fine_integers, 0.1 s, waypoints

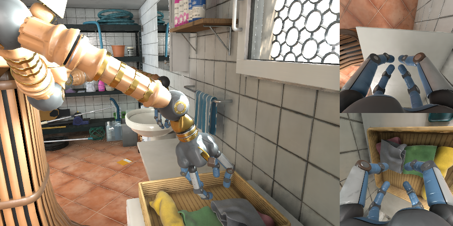R 577 -640 213, 44 0 -90, -64 71 -31, 67, tips 0 -43 179, 43 0 179, 0 43 179, -43 0 179. L 678 227 132, 0 0 -100, 71 71 0, 23, tips 0 21 179, 21 0 179, -1 -21 179, -21 0 179. Base. Camera 252 -1242 611, 29 92 -25, 95 -30 -1
57658,-64032,21323,-10383,25085,-2359,6697,0,-4331,17927,4335,3,17868,-12,4326,17902,-4278,4,17883,67793,22724,13169,12002,29025,-44,2292,0,2119,17878,2058,-29,17893,-51,-2133,17928,-2091,-19,17855,0,0,0

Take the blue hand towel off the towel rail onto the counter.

57944,-63798,22155,-10412,25122,-2322,6731,0,-4346,17931,4331,-26,17880,-8,4314,17894,-4330,52,17866,67759,22729,13211,12155,28947,-65,2318,0,2102,17825,2045,-21,17894,-53,-2098,17911,-2087,-21,17940,-16,31,4
